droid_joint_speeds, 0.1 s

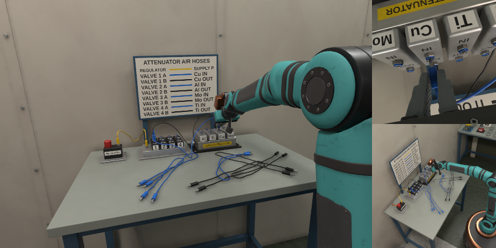R joints 12 4 100 19 23 -22, 861 -142 122, 81 -5 -59, 6 100 0, 11. Camera -80 308 380, 93 -27 -24, -29 -96 -4

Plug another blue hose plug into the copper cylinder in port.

[0.00, 0.02, 0.08, 0.08, -0.09, -0.09, 1.00]
